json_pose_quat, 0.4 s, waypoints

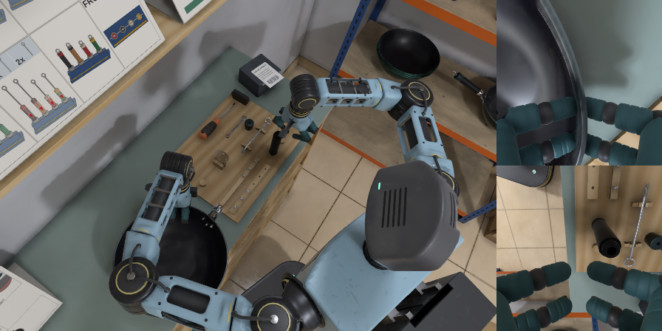R 453 -186 180, 4 -13 -99, 95 32 0, 12, tips 19 -14 109, 19 14 110, -19 14 109, -19 -14 109. L 469 214 64, -14 11 -98, 76 -62 -18, 0, tips 19 5 107, 19 -8 107, -19 -10 108, -19 5 107. Base. Camera 105 348 1090, 32 -34 -88, -60 -80 9
{"right": {"position": [0.453, -0.186, 0.180], "rotation": [0.055, 0.583, 0.810, -0.041], "gripper": 0.012, "thumb": [0.019, -0.014, 0.109], "index": [0.019, 0.014, 0.110], "middle": [-0.019, 0.014, 0.109], "ring": [-0.019, -0.014, 0.109]}, "left": {"position": [0.469, 0.214, 0.064], "rotation": [0.082, -0.900, -0.426, 0.041], "gripper": 0.000, "thumb": [0.019, 0.005, 0.107], "index": [0.019, -0.008, 0.107], "middle": [-0.019, -0.010, 0.108], "ring": [-0.019, 0.005, 0.107]}, "base": [0.000, 0.000, 0.000]}

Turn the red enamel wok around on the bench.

{"right": {"index": [0.019, 0.015, 0.109], "ring": [-0.019, -0.014, 0.110]}, "left": {"position": [0.514, 0.286, 0.065], "rotation": [0.066, -0.743, -0.664, 0.058], "thumb": [0.019, -0.002, 0.102], "index": [0.019, 0.003, 0.099], "middle": [-0.019, 0.002, 0.099], "ring": [-0.019, -0.005, 0.098]}}
